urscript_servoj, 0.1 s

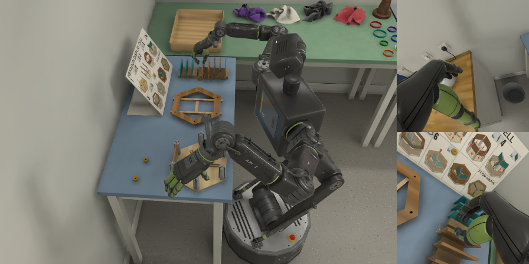R joints 92 130 -88 109 91 -57 1, 223 -617 981, 1 2 -100, 93 -36 0, 15, tips 15 31 124, 24 62 125, 6 62 125, -10 40 66, -21 39 59. L joints 125 49 -80 72 86 -98 22, 522 339 1287, -1 0 -100, -100 0 1, 96, tips 15 12 123, 21 -106 124, 4 -106 125, -13 -107 122, -28 -104 102. Torso joints 403. Base. Camera 628 951 2207, -15 -65 -75, -96 26 -3
servoj([1.5999, 2.2674, -1.5279, 1.9106, 1.5854, -0.9912, 0.0141]) # right
rq_move(214) # right
set_thumb([0.015, 0.031, 0.124]) # right
set_index([0.024, 0.062, 0.125]) # right
set_middle([0.006, 0.062, 0.125]) # right
set_ring([-0.010, 0.040, 0.066]) # right
set_little([-0.021, 0.039, 0.059]) # right
servoj([2.1738, 0.8624, -1.3976, 1.2605, 1.5044, -1.7077, 0.3904]) # left
rq_move(0) # left
set_thumb([0.015, 0.012, 0.123]) # left
set_index([0.021, -0.106, 0.124]) # left
set_middle([0.004, -0.106, 0.125]) # left
set_ring([-0.013, -0.107, 0.122]) # left
set_little([-0.028, -0.104, 0.102]) # left
set_torso([0.403])
set_base([0.000, 0.000, 0.0000])

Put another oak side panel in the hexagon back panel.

servoj([1.6122, 2.2858, -1.5503, 1.8019, 1.6516, -0.9856, -0.1433]) # right
rq_move(213) # right
set_ring([-0.010, 0.040, 0.065]) # right
servoj([2.1774, 0.8575, -1.3975, 1.2521, 1.5041, -1.7109, 0.3865]) # left
set_torso([0.401])
set_base([0.000, 0.000, -0.0004])
